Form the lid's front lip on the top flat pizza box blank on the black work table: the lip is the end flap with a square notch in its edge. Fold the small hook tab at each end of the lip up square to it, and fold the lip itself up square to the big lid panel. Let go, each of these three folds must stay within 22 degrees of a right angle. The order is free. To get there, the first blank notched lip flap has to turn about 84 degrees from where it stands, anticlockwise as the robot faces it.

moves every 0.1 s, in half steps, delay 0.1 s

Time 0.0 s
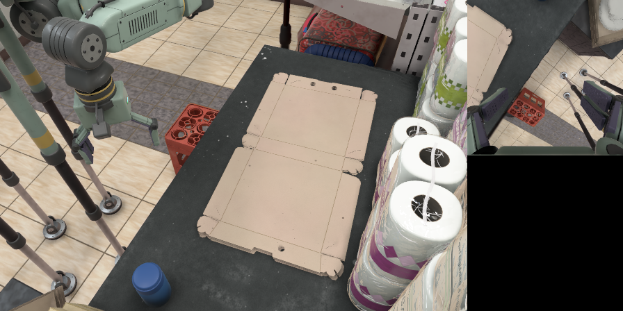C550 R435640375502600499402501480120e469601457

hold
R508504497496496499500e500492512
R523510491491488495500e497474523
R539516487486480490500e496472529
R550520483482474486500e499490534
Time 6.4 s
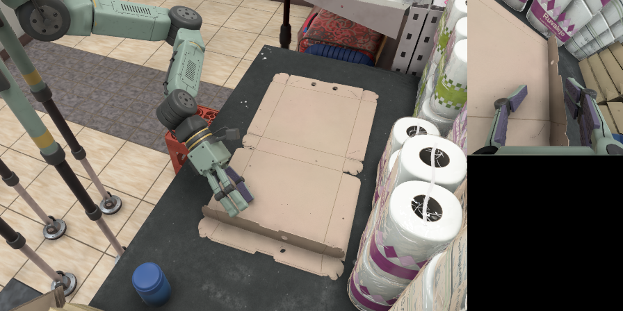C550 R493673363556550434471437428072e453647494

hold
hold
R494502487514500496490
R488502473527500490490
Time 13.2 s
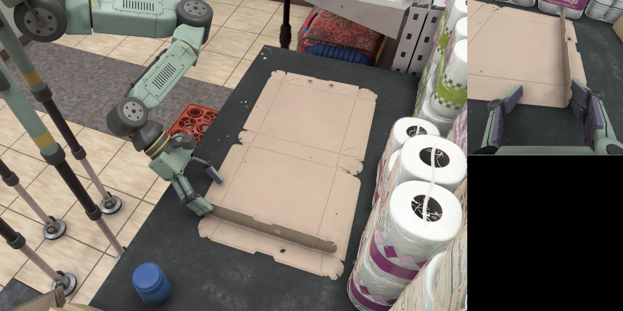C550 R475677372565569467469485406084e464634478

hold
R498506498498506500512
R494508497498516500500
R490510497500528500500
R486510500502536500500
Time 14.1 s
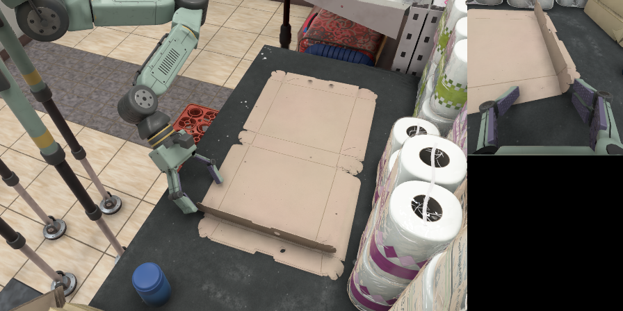C550 R471678373552568449440487421096e462628490

hold
hold
R500504502499500504465
R503502504
R505500509497498506500
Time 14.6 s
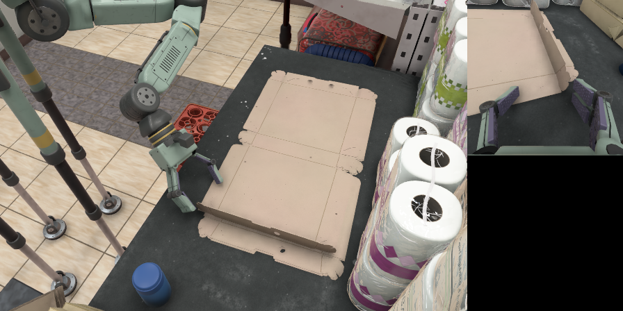C550 R471678373551569448438487422096e461627492

R506498511493496507500
R510500513491490507500
R512502511491482507500
R513502506491472507500
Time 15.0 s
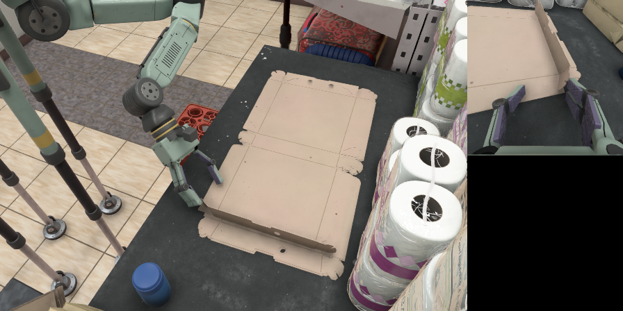C550 R473677376551568448443482420067e459629496

R512504500493466505500
R512504498495464505500
R510504497498464502500
R505504495500476502500
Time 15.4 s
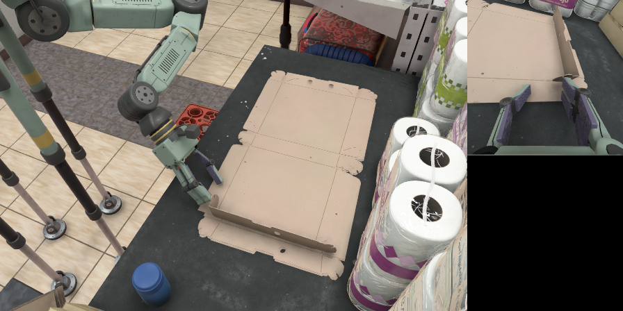C550 R475676376559568456460477411061e460634491

R501504496500490500500
hold
R502504500
R500504500498502502540
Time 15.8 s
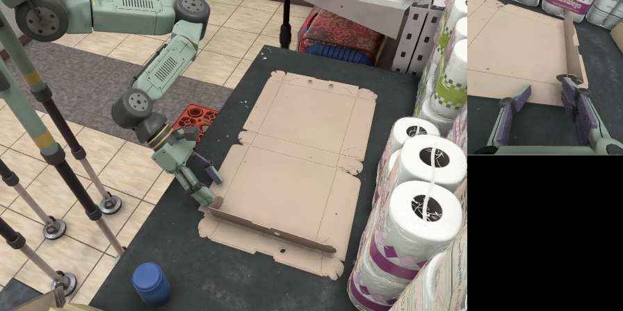C550 R476676376563568463470477407060e461636486

R494502501498516502540
R486496502498528500540
R482476504500522500540
R486450504500510500540
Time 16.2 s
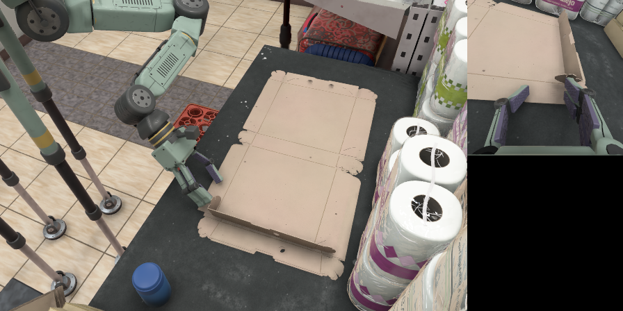C550 R474676376558568455459476412079e460633492

R503432495500500500534
R529436488500492498500
R561460474497488496500
R588488462497484494500
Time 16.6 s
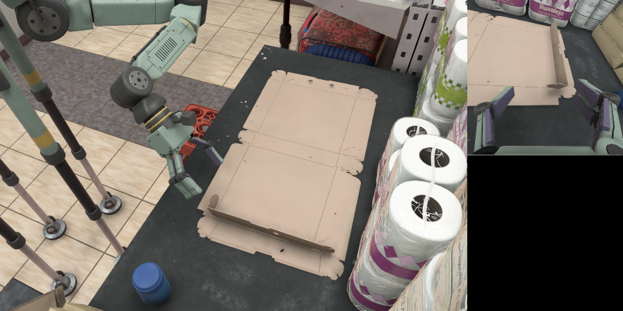C550 R475665375559568455459477412109e462628490

R601506458497484494500
R601508456497484494500
R603506456497482494500
R603508456497482494500
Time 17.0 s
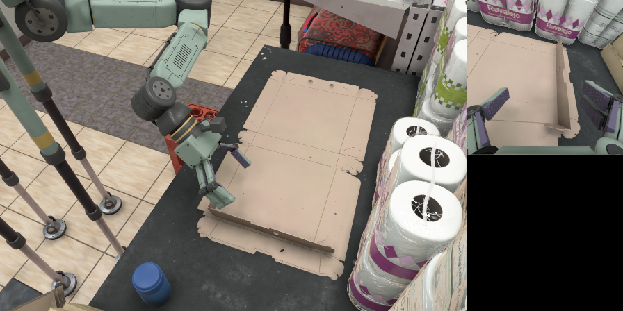C550 R494664367565565461468476408118e465627481

R601508458497484492500
R601508458499484492500
R601508456499484492500
R601508456497484492500
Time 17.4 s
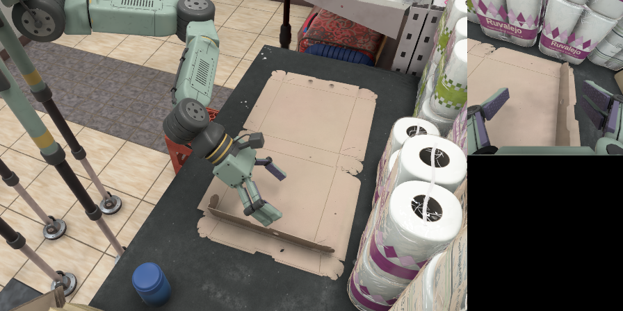C550 R515665358572562469479476405118e467628468

R601508458497484492500
R596514461497484494500
R576536467497488494500
R550556479497494496500
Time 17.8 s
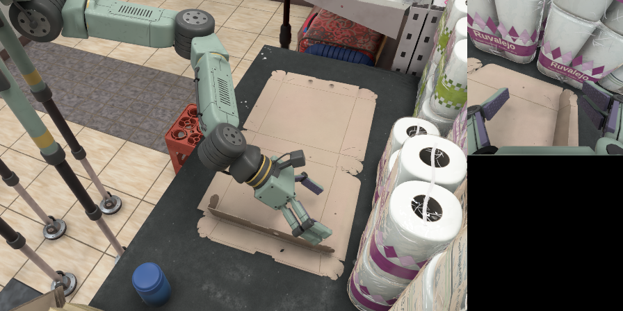C550 R535667350578559477490476404118e467628452

R525556491
R509540495500500498500
R500520498
hold
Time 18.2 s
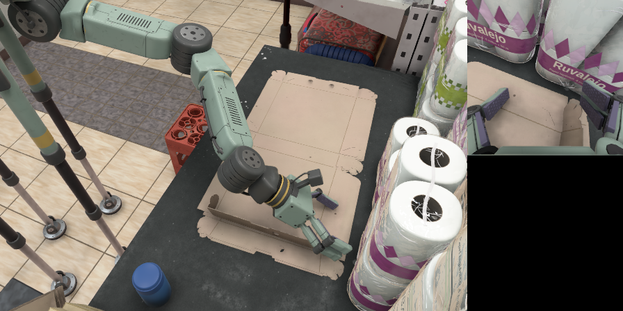C550 R542676347579557479492475403119e465632445

hold
R498508502497500505478
R499504504491500509500
R497502510487500512500
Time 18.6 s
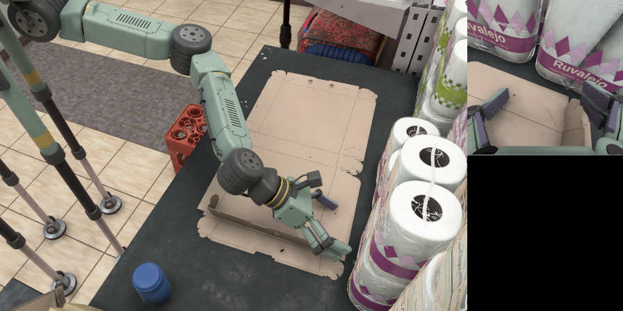C550 R542677347579557479492476403118e465632445

R496500513483500510500
R496502515483504510500e504506542
R494502515481508511500
R493504511482516513500
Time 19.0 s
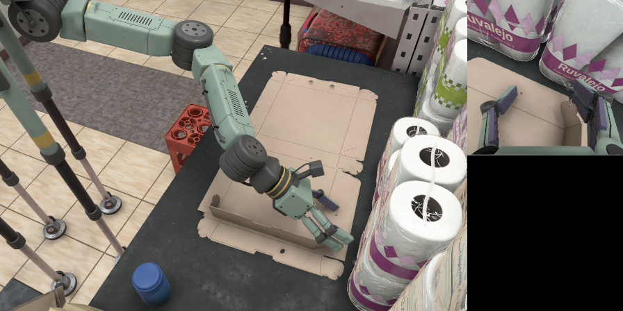C550 R542675349575561474494467406096e466633451

R491502509484522512500
R491504505489526512500
R490504503493530509500
R488504504495534511500
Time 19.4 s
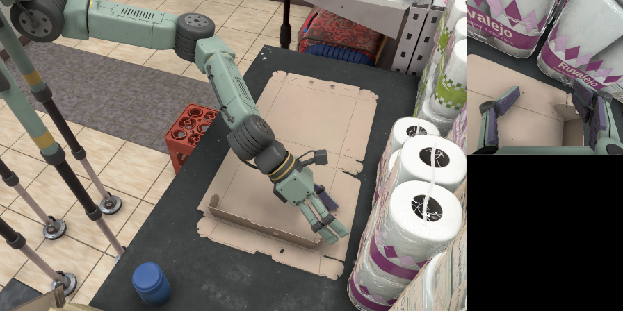C550 R540674351566563459485457411095e466633461

R488506504497532510500
R492506503499522506500
hold
hold
